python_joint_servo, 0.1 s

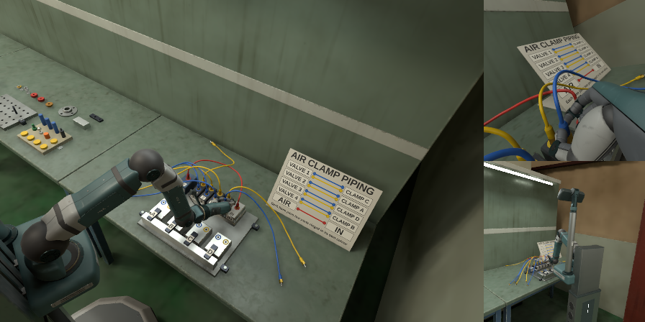R joints 2 59 110 -61 67, 699 12 94, 71 53 -46, 64 -76 11, 1, tips 19 34 106, 19 56 108, 6 45 63. Torso joints 700. Base. Camera 164 -644 1156, 48 53 -70, 79 -60 9
arm.servo_j([0.040, 1.032, 1.915, -1.067, 1.175])
arm.gripper.move(0.001)
arm.move_thumb(0.019, 0.034, 0.106)
arm.move_index(0.019, 0.056, 0.108)
arm.move_middle(0.006, 0.045, 0.063)
torso.move(0.700)
base.move(0.000, 0.000, 0.000)

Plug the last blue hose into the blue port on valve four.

arm.servo_j([0.039, 1.039, 1.910, -1.065, 1.176])
arm.gripper.move(0.000)
arm.move_thumb(0.017, 0.043, 0.102)
arm.move_index(0.021, 0.046, 0.102)
